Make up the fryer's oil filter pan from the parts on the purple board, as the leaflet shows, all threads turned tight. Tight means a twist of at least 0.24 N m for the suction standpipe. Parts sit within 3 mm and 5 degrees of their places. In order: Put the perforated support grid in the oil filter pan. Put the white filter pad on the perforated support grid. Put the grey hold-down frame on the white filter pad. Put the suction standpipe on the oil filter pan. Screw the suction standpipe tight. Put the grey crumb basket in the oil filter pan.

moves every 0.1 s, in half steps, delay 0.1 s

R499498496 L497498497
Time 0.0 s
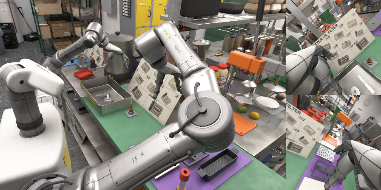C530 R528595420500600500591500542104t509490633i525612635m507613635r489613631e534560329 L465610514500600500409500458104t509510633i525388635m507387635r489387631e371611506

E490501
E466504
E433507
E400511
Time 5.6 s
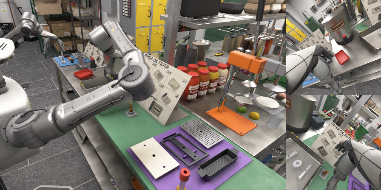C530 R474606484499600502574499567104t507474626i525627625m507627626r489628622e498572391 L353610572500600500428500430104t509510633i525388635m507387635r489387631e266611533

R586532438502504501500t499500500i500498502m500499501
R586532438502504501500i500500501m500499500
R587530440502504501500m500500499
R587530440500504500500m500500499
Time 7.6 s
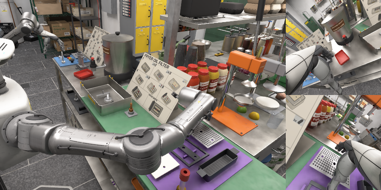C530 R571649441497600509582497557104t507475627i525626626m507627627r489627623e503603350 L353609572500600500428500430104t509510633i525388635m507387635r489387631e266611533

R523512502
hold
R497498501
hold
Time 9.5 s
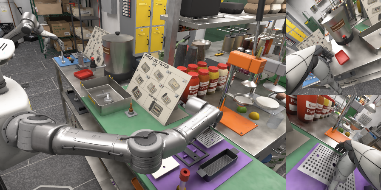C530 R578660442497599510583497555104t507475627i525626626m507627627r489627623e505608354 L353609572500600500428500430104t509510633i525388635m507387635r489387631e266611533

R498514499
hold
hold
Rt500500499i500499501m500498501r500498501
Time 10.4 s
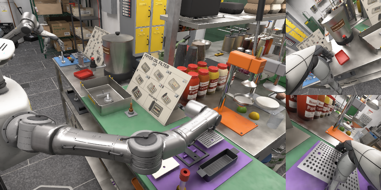C530 R578664442498599510583496555104t508480627i525622629m507621630r489622626e505609355 L353609572500600500428500430104t509510633i525388635m507387635r489387631e266611533

Rt500505503i500501499m500496503r499500500
Rt500501501i500498501m500501500r500499500
Rt500506501i500495502m500499499r500498501
Rt500510502i500492503m500497499r500497501
Rt500514503i500492503m500495500r500497501
Rt499512503r500496501
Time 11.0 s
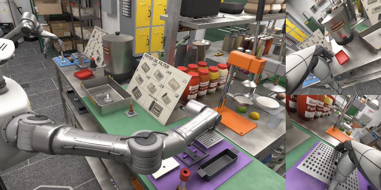C530 R578663442497599510583497555104t508483629i525621630m507619631r489620628e505609355 L353609572500600500428500430104t509510633i525388635m507387635r489387631e266611533

Rt499512503m500495501
Rt499511503i499492503
Rt499511503
R499498497t499511503
R499486497t499511503m500496501
R495470496t499511502
R483446489t499512502
R465428479t498511502
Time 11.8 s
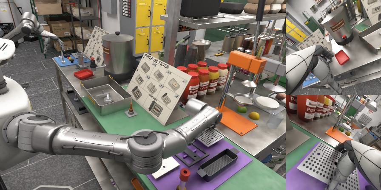C530 R577660442497599510583497555104t508484629i525621630m506619632r489620628e505608354 L353609572500600500428500430104t509510633i525388635m507387635r489387631e266611533

R446420468t498510502m500495501
R428424464t498509502i500492503m500494501
R415432465t498510502
R406438472t498510502
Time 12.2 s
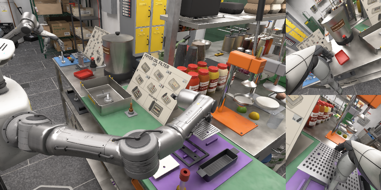C530 R565645436498599511583495555104t508484629i525621630m506619632r489620627e501600344 L353609572500600500428500430104t509510633i525388635m507387635r489387631e266611533

R399448485t498510502
R395458503t497510502r501495502
R393470521t497510502
R395480537t497510502
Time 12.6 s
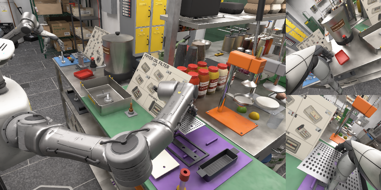C530 R544636434499599511583495555104t508484629i525621630m506619632r489620628e494592333 L353609572500600500428500430104t509510633i525388635m507387635r489387631e266611533

R399488551t497510502
R404494561t497510502r500494502e520492544
R408502567t497510502
R411504570t497510502
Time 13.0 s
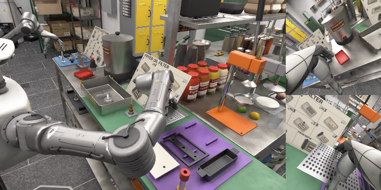C530 R523634446498599511583496555104t508484629i525621630m506619632r489620628e496590337 L353609572500600500428500430104t509510633i525388635m507387635r489387631e266611533

R413506571t497510502
R413504571t497510502
R415506571t497510502
R414506573t497510502
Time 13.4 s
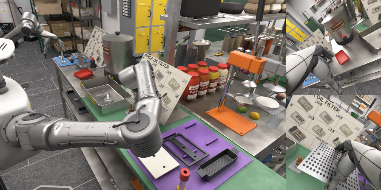C530 R505636461498599510583496555104t508484629i525621630m506619632r489620628e502591353 L353609572500600500428500430104t509510633i525388635m507387635r489387631e266611533

R416506574t497510502e514498609
R416506574t497510502e506494613
R417504572t497509502i499493502e497492616
R415506571t496509502
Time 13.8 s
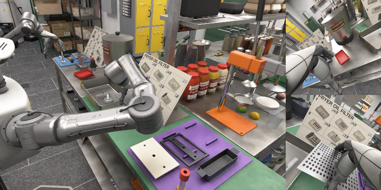C530 R487638478498599510583496555104t508484629i525621630m506619632r489620628e505590376 L353610572500600500428500430104t509510633i525388635m507387635r489387631e266611533

R417506572t496510502
R419510571t496510502i500494502
R419512571t496510502
R419514573t496510502
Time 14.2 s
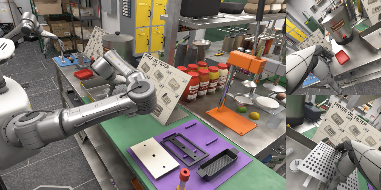C530 R470641494498599510583497555104t508483629i525620630m506619632r489620628e502590401 L353610572500600500428500430104t509510633i525388635m507387635r489387631e266611533

R421516572t496510502
R428518565t496510502
R442514554t496510502
R459510536t496510502m501495501
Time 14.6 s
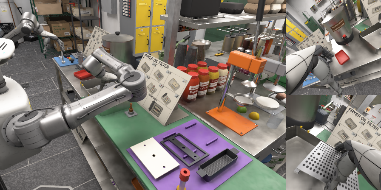C530 R454645509498600509583497555104t508483629i525620630m506619632r489620628e493591423 L353610572500600500428500430104t509510633i525388635m507387635r489387631e266611533

R479504516t496510502
R493498502t496510502
Rt496510502m500495501
R501496496502500501500t496510502
